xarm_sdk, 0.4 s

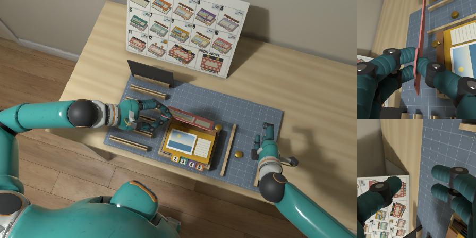R 466 -298 966, 76 11 -64, -63 -10 -77, 32, tips 0 -25 146, 12 24 147, -12 24 147. L 403 2 1034, 40 -78 -49, -80 -3 -60, 0, tips 0 7 145, 12 -6 146, -12 -6 147. Base. Camera 165 -121 1839, 29 10 -95, 31 -95 0
right.set_servo_cartesian([465.8, -297.9, 965.8, -129.9, -0.6, -81.5])
right.set_gripper_position(216)
right.move_thumb(0.0, -25.0, 145.6)
right.move_index(11.5, 24.2, 146.9)
right.move_middle(-11.5, 23.9, 146.5)
left.set_servo_cartesian([403.0, 2.2, 1033.6, -129.3, -39.2, -125.5])
left.set_gripper_position(0)
left.move_thumb(0.0, 6.7, 144.5)
left.move_index(11.5, -6.3, 145.9)
left.move_middle(-11.5, -5.6, 146.5)
base.move(0.0, 0.0, 0.0)

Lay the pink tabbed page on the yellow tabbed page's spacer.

right.set_servo_cartesian([465.7, -297.5, 966.0, -129.9, -0.5, -81.4])
right.move_thumb(0.0, -25.3, 145.6)
right.move_index(11.5, 24.4, 146.8)
right.move_middle(-11.5, 24.1, 146.4)
left.set_servo_cartesian([383.5, -15.5, 1001.6, -112.3, -27.6, -134.5])
left.move_thumb(0.0, -17.2, 129.9)
left.move_index(11.5, 13.2, 135.8)
left.move_middle(-11.5, 15.9, 135.3)
base.move(0.0, -0.2, 0.0)
